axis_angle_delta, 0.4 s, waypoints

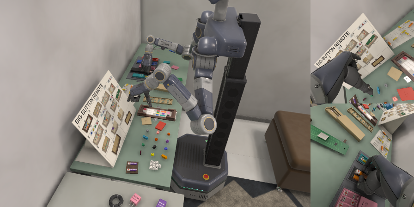R 464 -264 22, 1 -14 -99, 3 99 -14, 6, tips 18 31 106, 18 62 108, 7 43 72, -10 40 62, -22 40 56. L 389 328 204, 1 0 -100, -99 10 -1, 72, tips 15 12 123, 15 -106 124, 6 -44 74, -10 -40 66, -22 -39 60. Base. Camera 164 1177 915, 13 -76 -63, -98 -19 3

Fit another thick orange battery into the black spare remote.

right position: -0.1 0.2 0.6; rotation: 0.98 0.07 0.20 7.3; gripper: 0.0; thumb: 0.0 0.4 0.0; index: 0.0 -0.4 0.0; middle: -0.1 0.0 0.3; ring: 0.0 0.0 0.4; little: 0.1 -0.1 0.3
left position: 0.0 0.0 0.0; rotation: -0.82 0.48 -0.31 0.4; gripper: 7.1; thumb: 0.0 0.0 0.0; index: 0.0 -0.1 0.0; middle: 0.0 0.0 0.0; ring: 0.0 0.0 0.0; little: 0.0 0.0 0.0
base: 0.0 0.0 0.0
